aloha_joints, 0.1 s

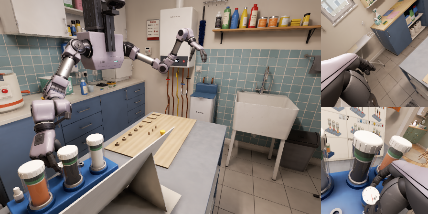R joints 22 39 68 29 -58 37, 567 -612 87, 16 21 -96, 73 -69 -3, 21, tips 14 22 124, 22 69 125, 5 45 62, -12 42 56, -28 40 51. L joints 57 26 95 27 -115 2, 592 425 424, 0 0 -100, -100 0 0, 96, tips 15 12 123, 26 -105 124, 5 -106 125, -16 -106 122, -40 -102 103. Torso joints 795. Base. Camera 1161 -788 496, -57 75 -33, 80 60 1
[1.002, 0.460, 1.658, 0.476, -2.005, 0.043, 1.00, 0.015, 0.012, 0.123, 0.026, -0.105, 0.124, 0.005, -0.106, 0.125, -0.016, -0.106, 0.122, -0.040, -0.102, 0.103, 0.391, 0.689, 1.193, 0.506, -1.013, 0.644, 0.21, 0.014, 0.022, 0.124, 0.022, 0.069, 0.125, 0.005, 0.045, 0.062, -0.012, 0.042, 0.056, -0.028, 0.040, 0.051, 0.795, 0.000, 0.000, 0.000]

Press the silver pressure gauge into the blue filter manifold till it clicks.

[1.002, 0.460, 1.658, 0.476, -2.005, 0.043, 1.00, 0.015, 0.012, 0.123, 0.026, -0.105, 0.124, 0.005, -0.106, 0.125, -0.016, -0.106, 0.122, -0.040, -0.102, 0.103, 0.396, 0.682, 1.177, 0.503, -1.001, 0.636, 0.06, 0.018, 0.043, 0.119, 0.021, 0.049, 0.119, 0.005, 0.045, 0.062, -0.012, 0.042, 0.056, -0.027, 0.040, 0.051, 0.795, 0.000, 0.000, 0.000]
